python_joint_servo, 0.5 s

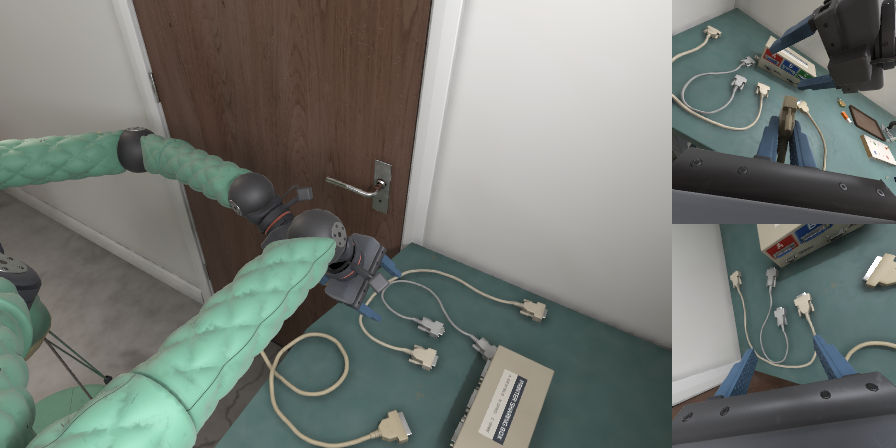R joints 42 122 -45 124 -101 58 110, 503 -747 166, 44 -35 -83, -90 -12 -42, 76. L joints 75 -18 -76 88 -116 43 31, 488 -630 150, -7 -90 -43, -95 -8 31, 15. Torso joints 567. Camera 10 -1006 883, 57 42 -70, 59 -81 0
right.servo_j([0.730, 2.121, -0.793, 2.171, -1.761, 1.009, 1.920])
right.gripper.move(0.076)
left.servo_j([1.313, -0.312, -1.329, 1.538, -2.018, 0.754, 0.536])
left.gripper.move(0.015)
torso.move(0.567)

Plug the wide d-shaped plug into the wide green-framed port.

right.servo_j([0.514, 2.121, -0.600, 2.082, -1.523, 1.448, 1.939])
left.servo_j([1.468, -0.314, -1.449, 1.585, -2.153, 0.702, 0.182])
left.gripper.move(0.000)
